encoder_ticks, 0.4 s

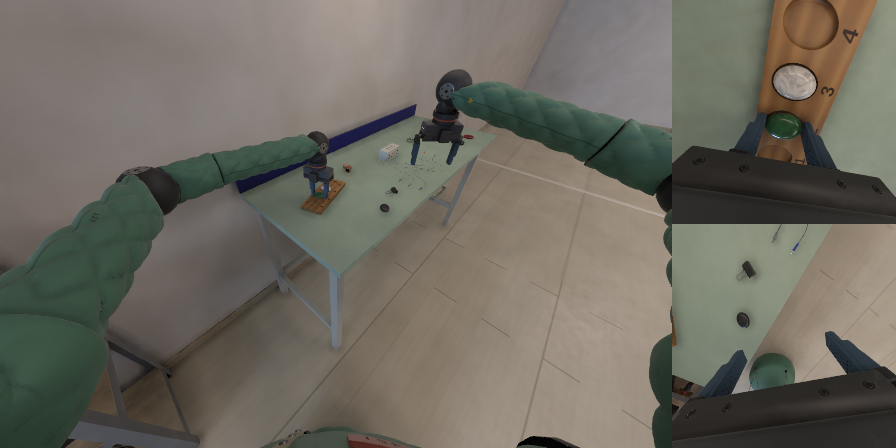R joints 91 51 -82 94 -89 98 -137, 836 -333 216, 0 0 -100, 0 -100 0, 110. L joints 81 23 -87 75 82 -87 25, 924 51 29, 0 0 -100, -45 -90 0, 49. Torso joints 600. Camera 149 -4 565, 74 -1 -68, -2 -100 0
3081,2631,1115,3120,1032,3165,490,110,2974,2314,1056,2904,2983,1059,2337,49,600

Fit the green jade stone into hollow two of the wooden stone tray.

3081,2631,1115,3120,1032,3165,490,110,2974,2314,1056,2904,2983,1058,2337,59,600
